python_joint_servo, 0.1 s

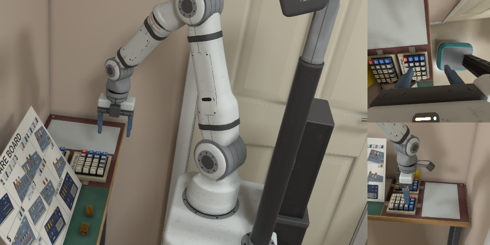R joints 32 15 128 1 37 51, 398 -206 129, 0 1 -100, -99 -11 0, 80. Torso joints 535. Base. Camera 120 1109 977, 4 -86 -51, -98 -12 13
arm.servo_j([0.553, 0.270, 2.228, 0.011, 0.642, 0.898])
arm.gripper.move(0.080)
torso.move(0.535)
base.move(0.000, 0.000, 0.000)

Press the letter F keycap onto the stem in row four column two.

finish()
